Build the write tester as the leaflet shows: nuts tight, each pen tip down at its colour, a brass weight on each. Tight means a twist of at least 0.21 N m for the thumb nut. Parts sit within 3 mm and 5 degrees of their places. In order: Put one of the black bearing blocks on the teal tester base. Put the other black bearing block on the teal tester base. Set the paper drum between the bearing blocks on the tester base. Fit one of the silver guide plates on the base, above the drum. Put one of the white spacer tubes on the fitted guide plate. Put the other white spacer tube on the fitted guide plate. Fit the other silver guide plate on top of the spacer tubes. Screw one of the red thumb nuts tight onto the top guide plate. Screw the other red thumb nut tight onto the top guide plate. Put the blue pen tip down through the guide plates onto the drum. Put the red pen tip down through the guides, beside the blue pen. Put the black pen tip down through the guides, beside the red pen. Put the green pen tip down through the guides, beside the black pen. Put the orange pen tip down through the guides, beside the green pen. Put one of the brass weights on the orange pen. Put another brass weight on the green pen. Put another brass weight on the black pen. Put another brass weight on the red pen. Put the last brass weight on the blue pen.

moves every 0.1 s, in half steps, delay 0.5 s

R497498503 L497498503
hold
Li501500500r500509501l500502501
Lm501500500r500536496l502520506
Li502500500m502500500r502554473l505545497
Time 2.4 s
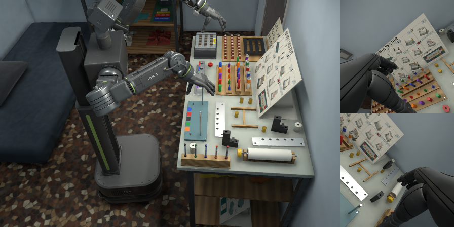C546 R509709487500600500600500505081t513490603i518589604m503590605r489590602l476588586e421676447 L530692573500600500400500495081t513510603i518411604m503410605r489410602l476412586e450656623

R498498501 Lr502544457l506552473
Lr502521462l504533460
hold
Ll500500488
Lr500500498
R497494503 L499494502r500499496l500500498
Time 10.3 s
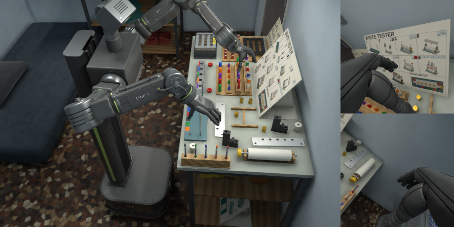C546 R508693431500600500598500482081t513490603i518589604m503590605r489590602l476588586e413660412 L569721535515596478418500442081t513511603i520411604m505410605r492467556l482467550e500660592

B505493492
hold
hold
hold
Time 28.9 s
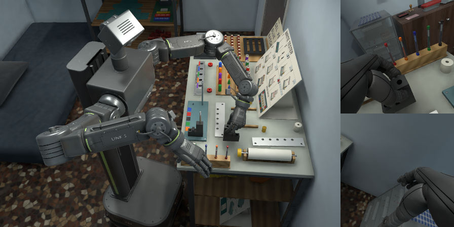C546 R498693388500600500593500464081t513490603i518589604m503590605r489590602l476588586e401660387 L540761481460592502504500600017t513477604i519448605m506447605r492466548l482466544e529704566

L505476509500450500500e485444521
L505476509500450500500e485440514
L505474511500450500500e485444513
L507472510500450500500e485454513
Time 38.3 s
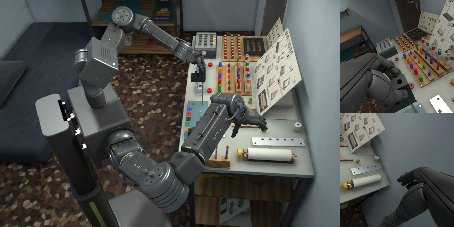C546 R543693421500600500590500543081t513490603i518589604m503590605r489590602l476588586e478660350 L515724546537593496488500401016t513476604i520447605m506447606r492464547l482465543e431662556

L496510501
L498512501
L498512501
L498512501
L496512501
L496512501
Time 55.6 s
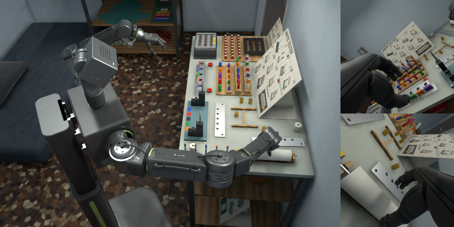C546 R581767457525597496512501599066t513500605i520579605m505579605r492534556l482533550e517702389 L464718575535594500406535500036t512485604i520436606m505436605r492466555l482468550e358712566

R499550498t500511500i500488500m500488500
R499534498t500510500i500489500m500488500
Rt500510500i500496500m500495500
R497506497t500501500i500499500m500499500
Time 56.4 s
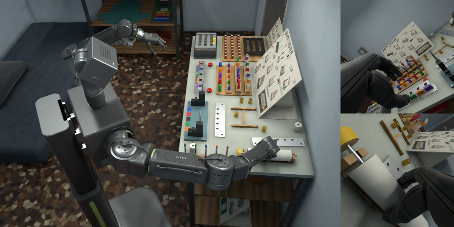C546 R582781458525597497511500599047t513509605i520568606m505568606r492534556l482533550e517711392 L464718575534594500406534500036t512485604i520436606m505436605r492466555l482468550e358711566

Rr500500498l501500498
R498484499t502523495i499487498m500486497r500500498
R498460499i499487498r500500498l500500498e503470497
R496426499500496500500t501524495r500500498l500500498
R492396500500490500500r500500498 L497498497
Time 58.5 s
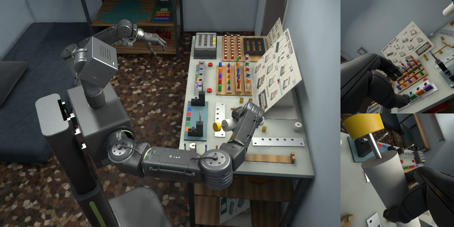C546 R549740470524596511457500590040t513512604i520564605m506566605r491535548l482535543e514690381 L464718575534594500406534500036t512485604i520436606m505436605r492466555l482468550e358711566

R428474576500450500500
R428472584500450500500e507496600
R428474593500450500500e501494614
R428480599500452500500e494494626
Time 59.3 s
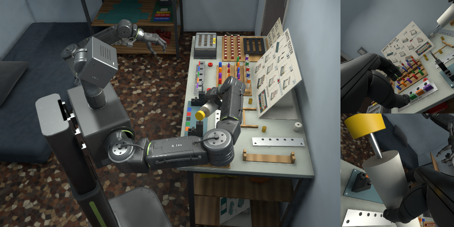C546 R522733492514597521415501552040t513512604i520564605m505566605r491536547l482535543e517689400 L464718575534594500406534500036t512485604i520436606m505436605r492466555l482468550e358711566

R466572549502478499500
R475592536502478499500e482552563
R484598523502482499500
R493592519502486499500t494522495i499489498m499488497
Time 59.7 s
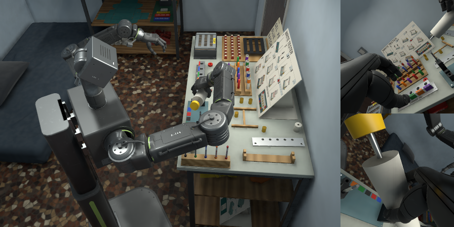C546 R512733509508597524405500530040t513512604i520564605m505566605r491536547l482535543e516689419 L464718575534594500406534500036t512485604i520436606m505436605r492466555l482468550e358711566

R497570513
R500540508499496498500t489521495m500490498
hold
Rt488524494i499490498m500494498
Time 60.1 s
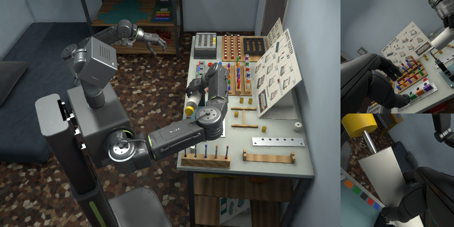C546 R506744516504597525401500517039t519513604i520565605m506565604r491536547l482535543e513696432 L464718574535594500406535500036t512485604i520436606m505436605r492466555l482468550e358711566

hold
Rt487525494m500494498
hold
R502500506490494503500
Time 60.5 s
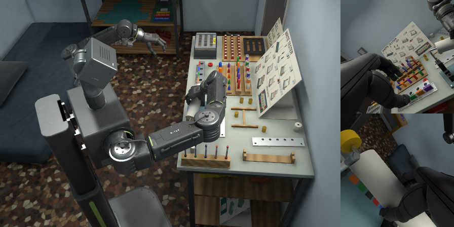C546 R505755518503596527401500512040t520511605i520565605m505562604r491537546l482535543e512703435 L464718575535594500406535500036t512485604i520436606m505436605r492466555l482468550e359712566

R500500508486490502500t486525494i500490499
R501500510480486503500e469486561
R490506509476482505500e452458582 Le502500499
R494500510476484503500e439428594
R501496510482488501500t497526495i499488498m500492498e438432582
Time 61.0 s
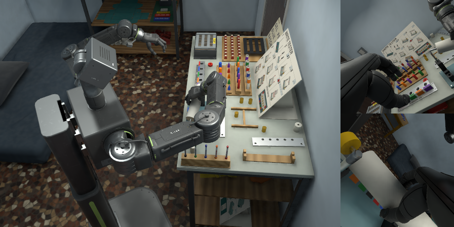C546 R505756518504596527401501512041t519510605i520565605m505562604r491537546l482535543e512703435 L464718575535594500406535500036t512485604i520436606m505436605r492466555l482468550e359712566

Rt509525495i498490498m500488496e459458553
Rt512525495m499487496
R503492489499500498500
R502496491t503524495i499488498m499489497
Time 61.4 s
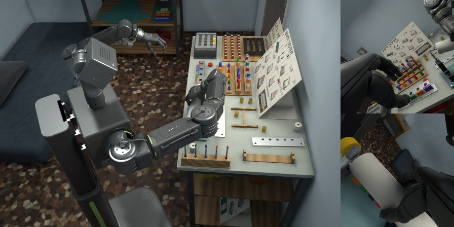C546 R505756518500598520400499505042t518509605i520565606m505562604r491537546l482535543e509701442 L464718574534594500406534500036t512485604i520436606m505436605r492466555l482468550e359712566

hold
Rt499523496
hold
R497498497498498494500
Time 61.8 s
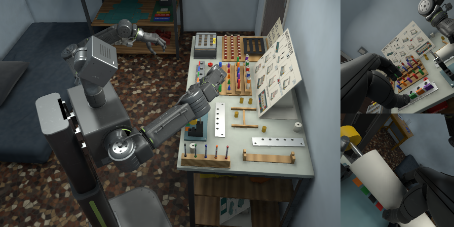C546 R505756520499599513400499500041t516511605i519565606m505564605r491536547l482535543e501692452 L463718576535594500406535500036t512485604i520436606m505436605r492466555l482468550e358712566

R497498497497496488500
R496500499494492479500e492496508
R494502500491490469500
R494502500490488463500e489490513
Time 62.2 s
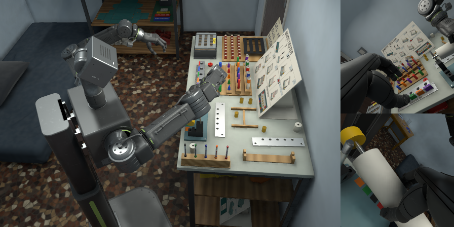C546 R505756520499599512400499500040t519511604i519565606m504563605r491536547l482535543e501692452 L464718575534594500406534500036t512485604i520436606m505436605r492466555l482468550e358712566

R494502500489486461500
R496500499490488465500e486492516
R496500499492490473500
R498500499495494481500
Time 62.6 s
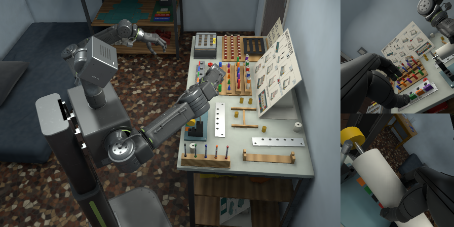C546 R505757520505599511400505498040t519511605i519565606m504563605r491536547l482535543e501691453 L464718575534594500406534500036t512485604i520436606m505436605r492466555l482468550e358712566

Rt498523495
hold
hold
hold
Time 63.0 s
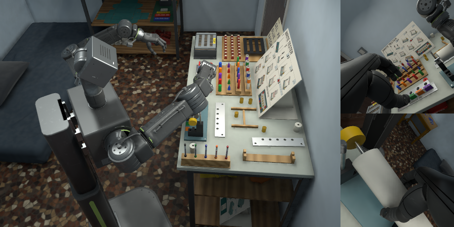C546 R505757520524597506404525490040t519511605i519565606m504563605r491536547l482535543e499688454 L464718575535594500406535500036t512485604i520436606m505436605r492466555l482468550e358712566

hold
R497496497
R496496495
hold
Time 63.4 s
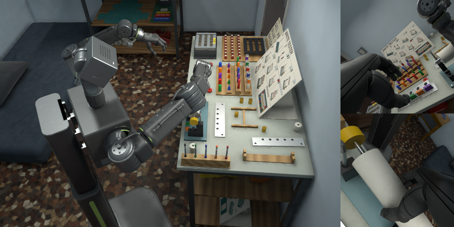C546 R505758520532595504406532487040t518512605i519565606m504563605r491536547l482535543e498688455 L464718575534594500406534500036t512485604i520436606m505436605r492466555l482468550e358712566

hold
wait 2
R501500496502502501500
R501502496504502501500e510512491
R503510495504504501500e512520492
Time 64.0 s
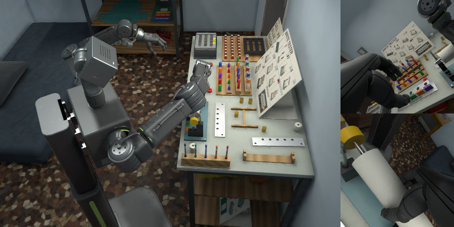C546 R505758520532595504406532487040t517512605i519565606m504563605r491536547l482535543e498687455 L464718575535594500406535500036t512485604i520436606m505436605r492466555l482468550e358712566

R501518496504502499500e510524493
R499524496e508528498
R499526496502500499500e506528498
R499532496e504534501
R499536496e504542501
R499542498e502550501
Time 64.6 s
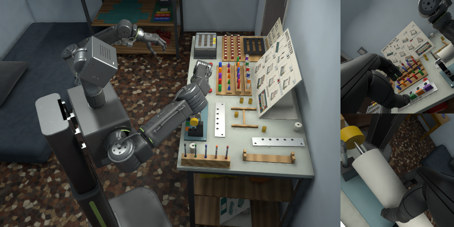C546 R506758520532595505406532489040t517512605i519565606m504563605r491536547l482535543e499688454 L464718575535594500406535500036t512485604i520436606m505436605r492466555l482468550e358712566

R501546498e502554501
R503546497e499556502
R505544495e499552502
R503528495
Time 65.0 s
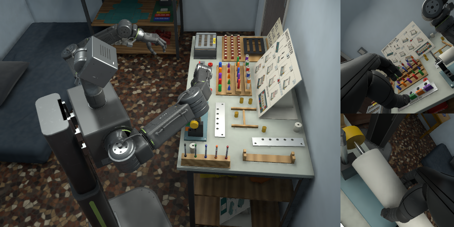C546 R506763520532595506406532489040t517512605i519565606m504563605r491536547l482535543e500693453 L464718575535594500406535500036t512485604i520436606m505436605r492466555l482468550e358712566

R501514496
hold
hold
hold
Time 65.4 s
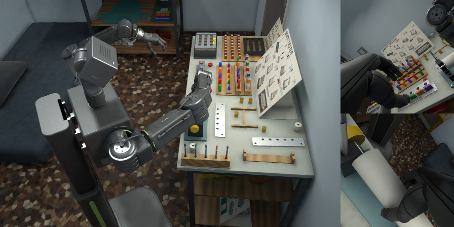C546 R506771520532595506406532489040t517512605i519565606m504563605r491536547l482535543e501701453 L464718575534594500406534500036t512485604i520436606m505436605r492466555l482468550e358712566

R499498498t500523495m500489496
R499502498
R499506496e498520501
R497510497
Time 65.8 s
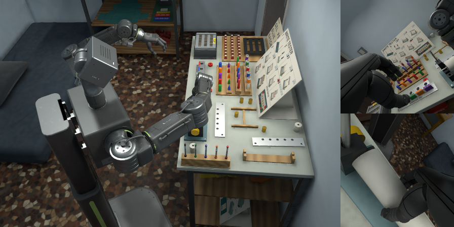C546 R507775520532595506406532489040t517512605i519565606m504563605r491536547l482535543e501705453 L464718575535594500406535500036t512485604i520436606m505436605r492466555l482468550e358712566

R499510496
R499510496
R497510497e496522501
R497510497
R499508498
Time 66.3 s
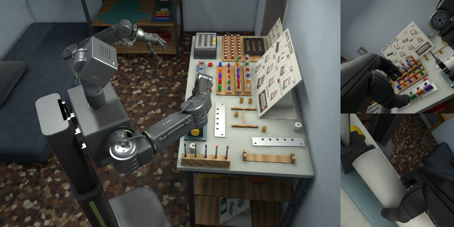C546 R507776520532595506406532489040t518512605i519565606m504563605r491536547l482535543e501706453 L464718575535594500406535500036t512485604i520436606m505436605r492466555l482468550e358712566

hold
hold
R499500496
hold
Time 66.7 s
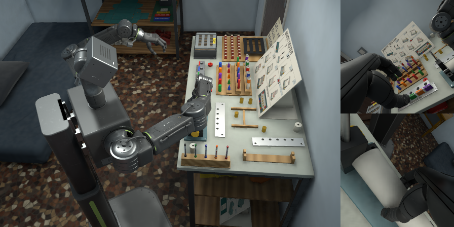C546 R507778520532595506406532489040t518512605i519565606m504563605r491536547l482535543e501709453 L464718575534594500406534500036t512485604i520436606m505436605r492466555l482468550e358712566

hold
Rt500517497i500491498m500492497
Rt500506500i500497500m500497500
R499498498t500499500i500501500m500501500
Rt500499500i500502500 L503498495t500503500i500497500m501497500
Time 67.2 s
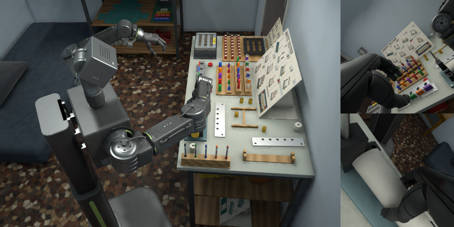C546 R507779520532595506406532489040t518512605i519565606m504563604r491536547l482535543e501711453 L464718575535594500406535500036t512485604i520436606m505436605r492466555l482468550e358712566

R499496498t500499500i500502500m500502500 L515496486501500502500t500508500i500492500m501492500
R499492496t500498500i500502500m500502500 L534498472t500513500i500487500m500487500
R499472496t499495500i500505500m500507500r500499501l500500501 L559510452501502504500
R499450496500502500500t497491500i500510500m500512501l501498502 L584524435500502506500
R500426494501506502500t496490500i500513500m501514501r500498505l500498504 L597538423500502508500m500498500
R502410491501512504500t496493500i501511499r500499504l500499503 L604548417501504510500
R505400480500520506500i501504500l500500502e520430476 L605554417501504510500
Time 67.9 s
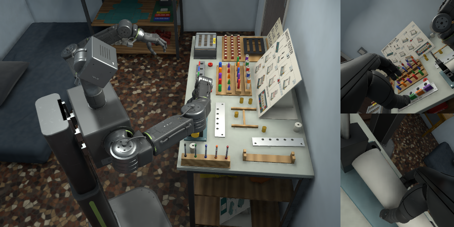C546 R507779520532595506406532489045t518509605i519568605m504565605r491536547l482535543e501711453 L464718575534594500406534500042t512488604i520433606m505433605r492466555l482468550e359711566

R511396466500526506500t498499500r500500502l501500501e527420463 L607556416501506512500
R517398448498534509500i500498500l501500501e533418439 L607558416500506515500
R522402431499540513500r500500502l500500501e540432418 L607558416500506516500
R528408413500548515500l500500501e544442396 L605560417500506516500
